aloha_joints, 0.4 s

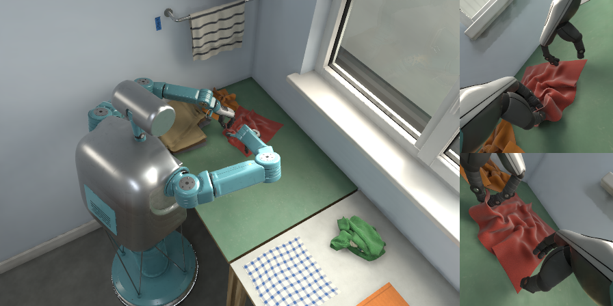R joints 103 33 -113 96 51 -51 75, 600 -135 833, 0 0 -100, 99 15 0, 55, tips 15 12 125, 21 81 126, 4 81 125. L joints 86 22 -84 83 58 -55 31, 608 29 853, 0 0 -100, -82 57 0, 1, tips 16 -38 123, 21 -53 125, 4 -55 124. Torso joints 237. Base. Camera -369 -777 2218, 49 39 -78, 65 -76 3
[1.501, 0.390, -1.474, 1.446, 1.018, -0.964, 0.545, 0.01, 0.016, -0.038, 0.123, 0.021, -0.053, 0.125, 0.004, -0.055, 0.124, 1.795, 0.573, -1.976, 1.671, 0.886, -0.889, 1.305, 0.57, 0.015, 0.012, 0.125, 0.021, 0.081, 0.126, 0.004, 0.081, 0.125, 0.237, 0.000, 0.000, 0.000]

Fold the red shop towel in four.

[1.501, 0.390, -1.474, 1.446, 1.018, -0.964, 0.545, 0.00, 0.016, -0.044, 0.121, 0.021, -0.049, 0.123, 0.004, -0.054, 0.124, 1.782, 0.569, -1.976, 1.664, 0.871, -0.887, 1.316, 0.57, 0.015, 0.012, 0.125, 0.022, 0.081, 0.125, 0.005, 0.082, 0.125, 0.237, 0.000, 0.000, 0.000]
